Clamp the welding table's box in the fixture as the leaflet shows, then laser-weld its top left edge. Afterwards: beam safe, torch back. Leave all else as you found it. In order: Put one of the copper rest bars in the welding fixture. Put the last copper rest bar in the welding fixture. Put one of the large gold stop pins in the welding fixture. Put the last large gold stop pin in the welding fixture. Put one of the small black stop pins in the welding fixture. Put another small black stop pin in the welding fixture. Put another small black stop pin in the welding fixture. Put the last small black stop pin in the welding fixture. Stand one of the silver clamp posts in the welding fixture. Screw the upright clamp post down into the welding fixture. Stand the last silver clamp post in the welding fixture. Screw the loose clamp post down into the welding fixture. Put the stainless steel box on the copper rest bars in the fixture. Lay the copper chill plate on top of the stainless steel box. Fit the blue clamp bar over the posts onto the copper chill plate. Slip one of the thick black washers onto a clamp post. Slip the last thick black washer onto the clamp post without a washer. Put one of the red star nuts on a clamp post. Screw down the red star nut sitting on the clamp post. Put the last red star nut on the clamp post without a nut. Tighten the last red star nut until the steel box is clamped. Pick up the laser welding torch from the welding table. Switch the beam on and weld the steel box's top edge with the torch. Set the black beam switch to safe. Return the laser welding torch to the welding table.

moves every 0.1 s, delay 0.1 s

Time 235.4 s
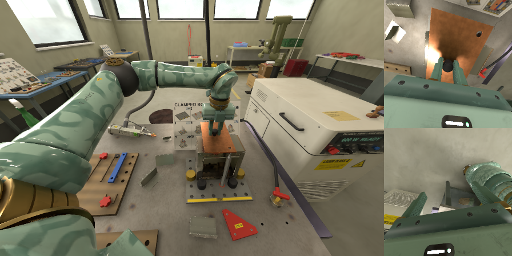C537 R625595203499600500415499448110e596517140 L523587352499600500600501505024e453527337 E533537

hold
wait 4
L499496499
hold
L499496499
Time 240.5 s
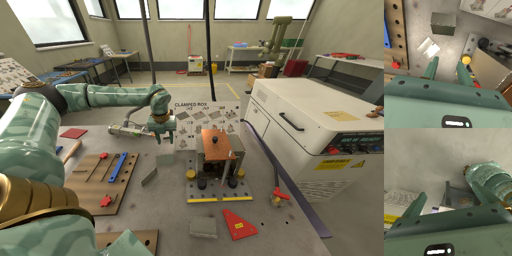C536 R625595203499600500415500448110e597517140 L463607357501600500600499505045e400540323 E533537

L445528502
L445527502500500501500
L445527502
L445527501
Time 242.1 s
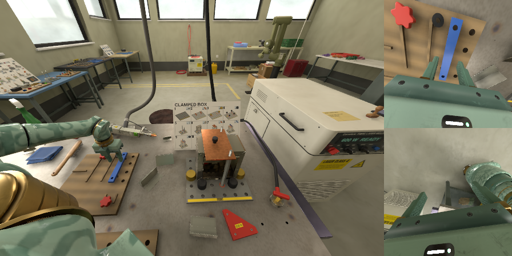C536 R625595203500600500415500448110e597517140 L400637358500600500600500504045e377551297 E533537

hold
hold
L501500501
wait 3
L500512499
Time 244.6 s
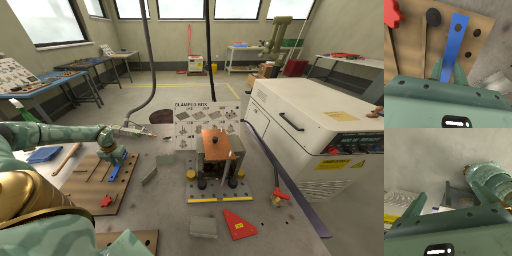C537 R625595203500600500415500448110e597517140 L403644358500600500600500505026e381549302 E533537

L549471500
L558472499
L561471499
L560470498
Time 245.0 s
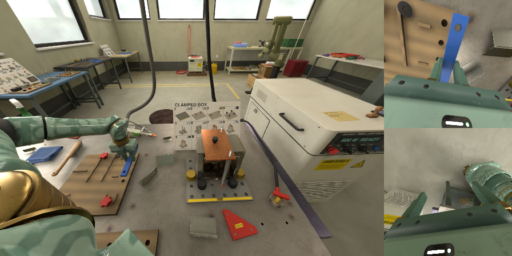C537 R625595203500600500415500448110e597517140 L425632358499600500600501505026e384548307 E533537

L560468498
L559467497
L558467497
L558466497
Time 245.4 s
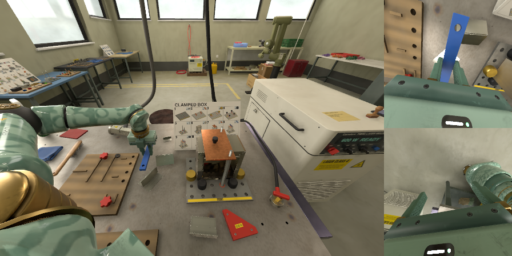C537 R625595203500600500415500448110e597517140 L450619357500600500600500505026e393546317 E533537

L558466497e534487529
L558465497
L557464497
L557465496
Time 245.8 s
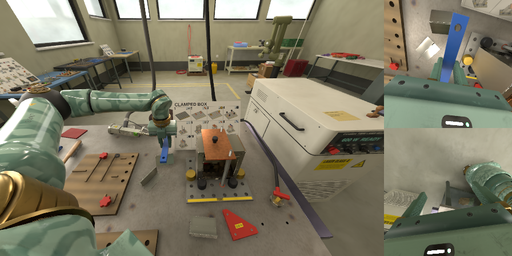C537 R625594203500600500415500448110e596516140 L474604355499600500600501504026e408540329 E533537

L558465496
L558467496
L559468496
L560470496
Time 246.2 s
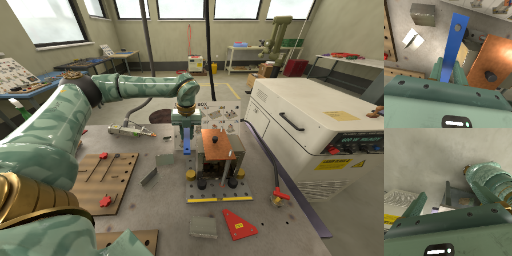C537 R625594203500600500415500448110e596517140 L499591354499600499600501504026e429533336 E533537

L562474496
L561481497
L549497497
L533511498
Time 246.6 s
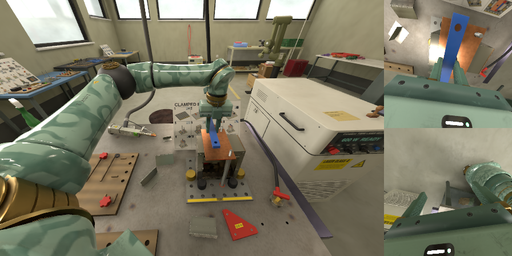C536 R624594203500600500415500448110e596517140 L523584352499600499600501504026e453530337 E533537

L516512500
L504505501
hold
hold
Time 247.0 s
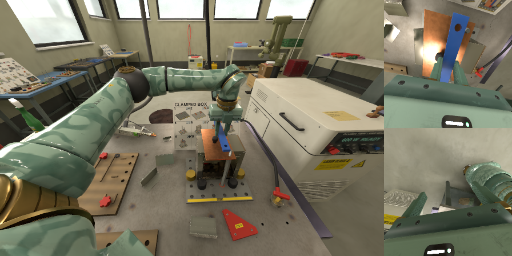C537 R625594203500600500415500448110e596517140 L528588352500600500600500504026e457532337 E533537

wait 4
L499498499
hold
L499498499
hold
hold
L512501500
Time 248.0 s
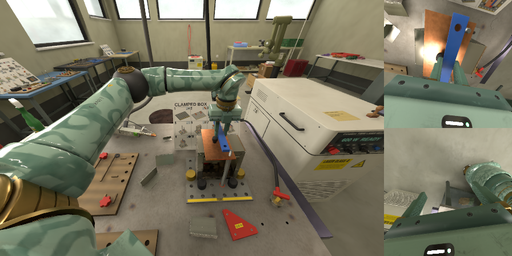C537 R625594203500600500415500448110e596517140 L528588352500600500600500504026e457532337 E533537

L522503500
L518502500
hold
L499498500
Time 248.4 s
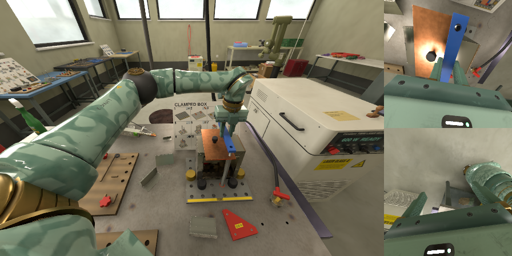C537 R624595203499600500415499448110e596517140 L534589352499600500600501504026e463533336 E533537

hold
hold
L500499499
L500500499
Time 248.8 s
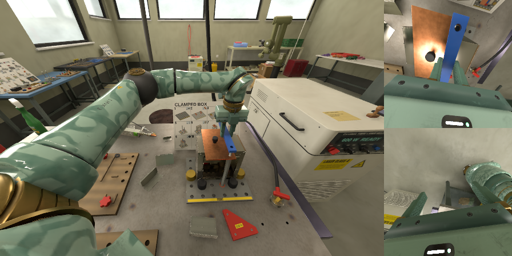C537 R625594203499600500415500448110e596517140 L534589352500600500600500504026e463533336 E533537

L499501499
L499502499
L500502500
L500501500
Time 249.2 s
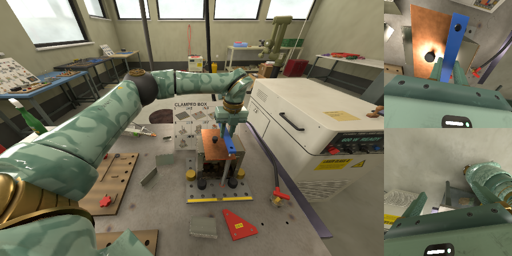C537 R625594203500600500415500448110e596517140 L534591352500600500600500504026e464534336 E533537

L499502500
L499503499
L499504499
L500504499
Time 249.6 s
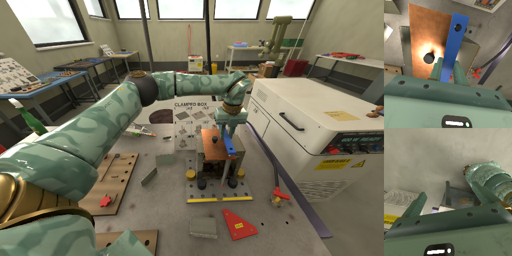C537 R625594203500600500415500448110e596517140 L534593352500600499600500504026e463535337 E533537

L500504500
L499504500
L499504499
L499504499
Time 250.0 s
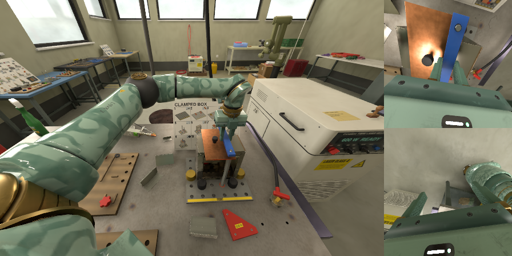C537 R625594203499600500415500448110e596517140 L534595352500600500600500504026e463536337 E533537

L499503500
L499503500
L500504499
hold
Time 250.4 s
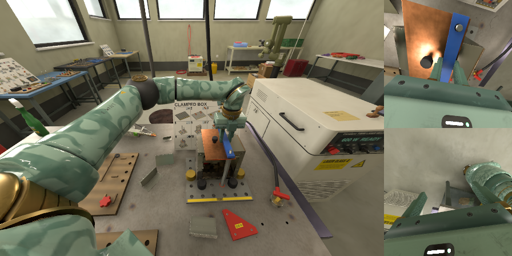C537 R625594203499600500415500448110e596517140 L534597352500600500600500504026e463537337 E533537

hold
L499501499
hold
L499502499500500501510
L499502499500500501507
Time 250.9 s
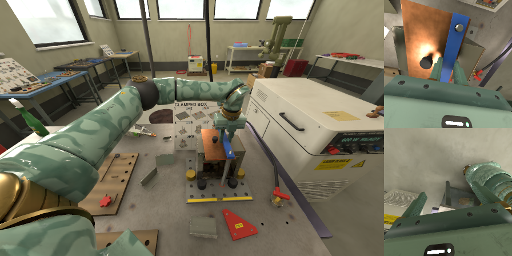C536 R625594203500600500415500448110e596517140 L534597352500600500600500505035e464537337 E533537

L500501500
hold
L500499500
L500487500
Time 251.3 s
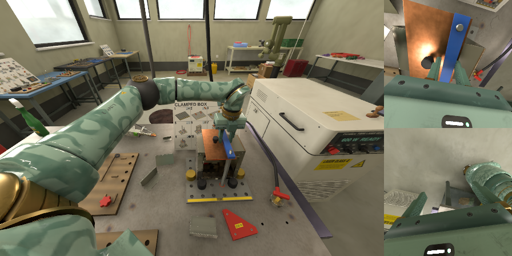C536 R625594203500600500415500448110e596517140 L534597352499600500600501504033e464537337 E533537

L497472501500501500509
L485464507500506500500
L469467515500510500500
L452483518500511500500
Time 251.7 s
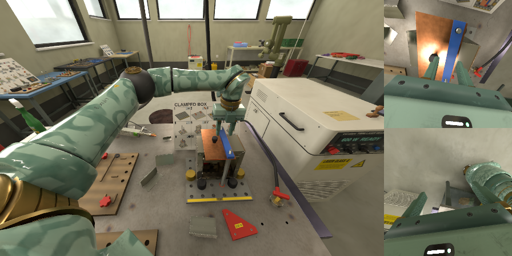C536 R625594203499600500415500448110e596517140 L528585356500600500600500497042e458530337 E533537

L442503517500511500500
L437515515500509500500
L436518514500507501500
L437520512500506501500
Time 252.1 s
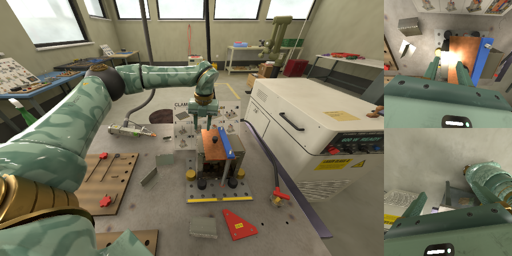C537 R625594203499600500415500448110e596517140 L503589362500600501599500483042e435532337 E533537

L437521512500506501500
L437522511499506501500
L438522511499505500500
L438523511500505500500
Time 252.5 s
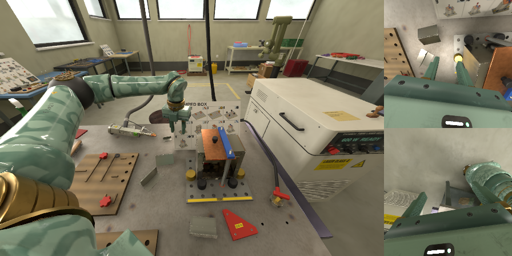C537 R625594203499600500415500448110e596517140 L476598367500600500597500475042e414537331 E533537

L438523511500506501500
L438524510500507501500
L438525510500507500500
L438525509500507500500
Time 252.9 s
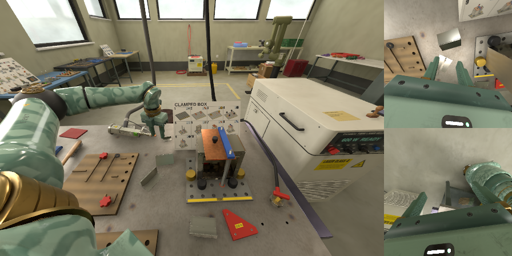C537 R625594203499600500415500448110e596517140 L450608372500600500594500466042e398543322 E533537

L439525509500507501500
L439526509501507501500
L440527508501508500500
L439528506500508500500
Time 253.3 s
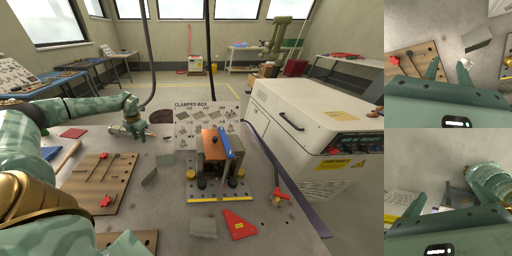C536 R625594203499600500415500448110e596517140 L424620376500600500590500456042e390546315 E533537

L439529506500508500500
L441529505500509500500
L443529505500509501500
L451526504501508501500
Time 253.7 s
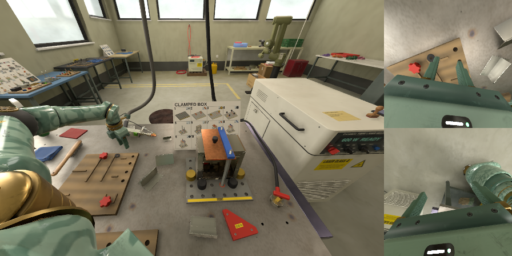C536 R625594203500600500415500448110e596517140 L399632378500600499583499445042e389549313 E533537

L461522502501507500500e506502507
L479512501
L493503502
L499501500
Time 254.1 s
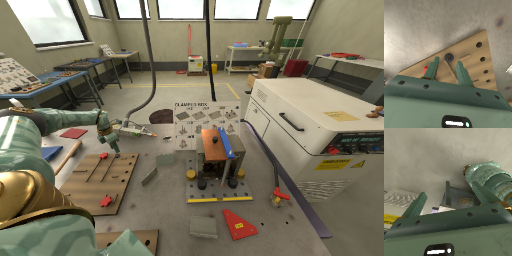C536 R625595203500600500415500448110e597517140 L388639379500600500580500439042e391550315 E533537

hold
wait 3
L501499500
hold
hold
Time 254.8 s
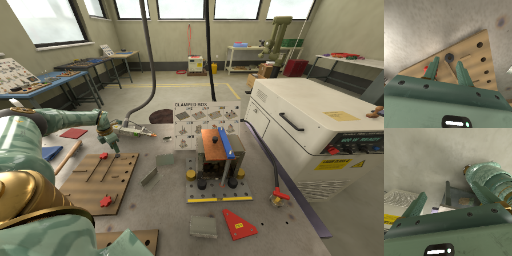C536 R625595203500600500415500448110e597517140 L389639379500600500580500440042e391550315 E533537

hold
L502502498498511504500
L503503497496522508500
L504504498494527510500
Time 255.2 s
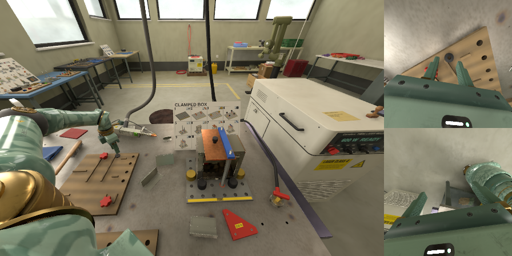C536 R625595203500600500415500448110e597517140 L389640379495600498570502428042e392550316 E533537

L503504498494528511500
L503505498494529511500
L503504498494529511500
L503504498494528511500
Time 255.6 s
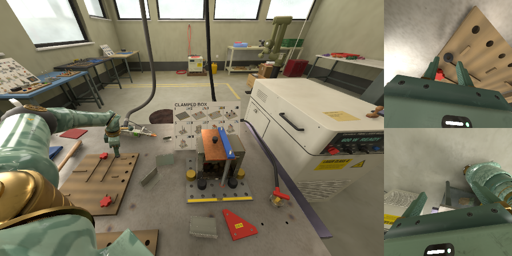C536 R625595203500600500415500448110e597517140 L391642378477597495533503406042e395550319 E533537

L503503499495525509500
L502502500497516506500e502503502
hold
hold
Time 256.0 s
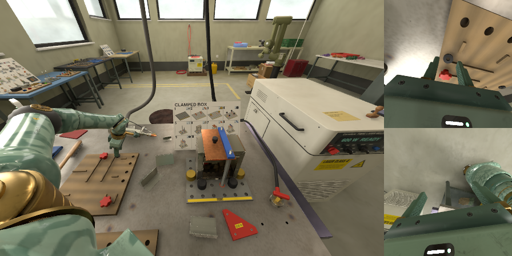C536 R625595203500600500415500448110e597517140 L391643378467594498509501400042e396551320 E533537

hold
hold
L497506499499499500500
L494513498499498499500
L493516498
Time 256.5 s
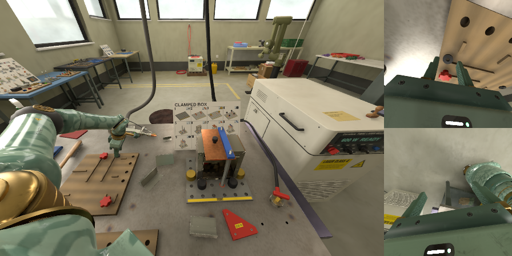C536 R625595203500600500415500448110e597517140 L390645377468595496511500401042e397552321 E533537

L494513499
L497508499
hold
hold
